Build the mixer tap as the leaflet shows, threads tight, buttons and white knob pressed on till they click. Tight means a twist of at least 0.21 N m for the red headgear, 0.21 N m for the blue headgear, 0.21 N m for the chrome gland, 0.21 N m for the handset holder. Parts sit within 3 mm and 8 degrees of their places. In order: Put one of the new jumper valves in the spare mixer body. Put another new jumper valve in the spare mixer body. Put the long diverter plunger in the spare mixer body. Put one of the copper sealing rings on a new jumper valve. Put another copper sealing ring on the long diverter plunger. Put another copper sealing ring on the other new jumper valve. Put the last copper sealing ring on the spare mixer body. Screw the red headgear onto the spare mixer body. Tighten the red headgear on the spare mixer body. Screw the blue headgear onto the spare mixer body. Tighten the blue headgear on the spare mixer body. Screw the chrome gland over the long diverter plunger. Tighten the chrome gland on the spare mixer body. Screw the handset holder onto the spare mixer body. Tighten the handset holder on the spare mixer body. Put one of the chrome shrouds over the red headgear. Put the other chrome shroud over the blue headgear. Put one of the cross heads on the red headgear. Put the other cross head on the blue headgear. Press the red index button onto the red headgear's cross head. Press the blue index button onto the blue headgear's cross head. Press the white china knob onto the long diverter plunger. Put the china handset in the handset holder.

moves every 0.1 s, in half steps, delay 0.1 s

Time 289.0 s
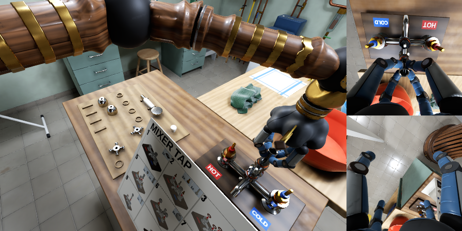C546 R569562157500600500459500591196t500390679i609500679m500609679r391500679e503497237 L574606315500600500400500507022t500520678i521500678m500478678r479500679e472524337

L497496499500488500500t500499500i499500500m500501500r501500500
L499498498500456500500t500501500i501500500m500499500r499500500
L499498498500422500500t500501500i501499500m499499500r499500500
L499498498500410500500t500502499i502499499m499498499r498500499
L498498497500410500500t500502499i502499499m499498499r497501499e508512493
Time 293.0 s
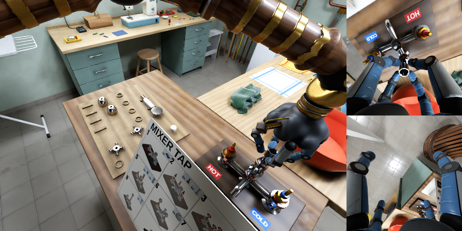C546 R569562157500600500459500591196t500390679i609500679m500609679r391500679e503497237 L574605315499600500414499551035t500527679i527500678m500473679r473500679e475503330

hold
hold
L498498497
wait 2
Lt500499500m500501500r501500500
L497496499500502500500t500495500i496500501m500505500r505500500
L497496499500506500500t500495500
L498498497500508500500t500495500i495500500m500506500r506500500
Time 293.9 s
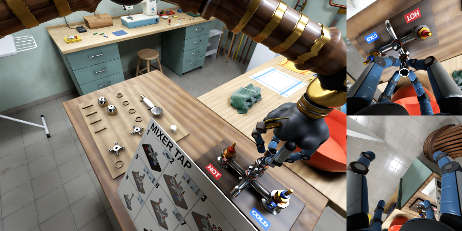C546 R569562157500600500459500591196t500390679i609500679m500609679r391500679e503497237 L574605315499600500415499553030t500524679i526500679m500475679r475500679e475503330

L498500497500516500500t500495500i494500500m500503500r506500500
L498500497500548500500t500495499i494500499m501501499r501499499e498548513
L498500497500580500500t500498499i498500499m501503498r503499498e490588527
L496500498500594500500t500493496i491500495m501511495r513499494e493594523
L499500498500596500500t500487493i483500490m500520490r522499489
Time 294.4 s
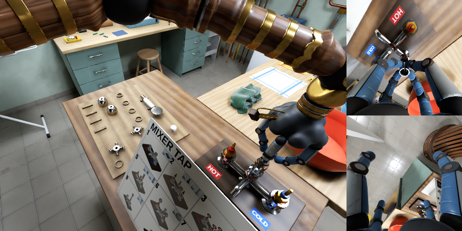C546 R569562157500600500459500591196t500390679i609500679m500609679r391500679e503497237 L574605315500600500440499580025t500521680i521500680m500477679r476501680e473512334

L498500497500594500500t500483490i477500486m500526486r528499484
L497498495502592499500m499525486r526499485
L497498495502592499500r526498485
L498498497500594500500
L498498497500594500500m498523487
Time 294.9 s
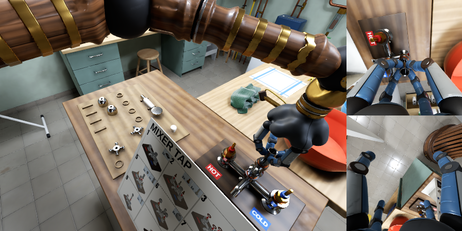C546 R569562157500600500459500591196t500390679i609500679m500609679r391500679e503497237 L574605315500600501535499594022t500520679i520501678m500479679r478502679e472519336

L497498495500594500500
L497498495500594500500
L497498495500592500500
L497498495500592500500
L497498495500594500500
